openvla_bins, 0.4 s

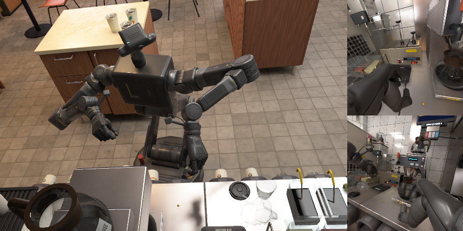R -242 96 1162, 70 70 16, -1 23 -97, 12, tips 17 28 107, 18 66 108, 6 43 75, -10 40 66, -21 39 59. L 48 209 1013, -26 88 40, -42 -48 77, 11, tips 17 -29 106, 17 -65 108, 6 -43 74, -10 -40 66, -22 -39 60. Camera 1071, -12 -70 -71

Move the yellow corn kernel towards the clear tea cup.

130 136 138 117 93 153 32 128 128 128 128 128 128 128 128 128 128 128 128 128 128 128 111 163 149 154 182 128 28 128 128 128 128 128 128 128 128 128 128 128 128 128 128 128
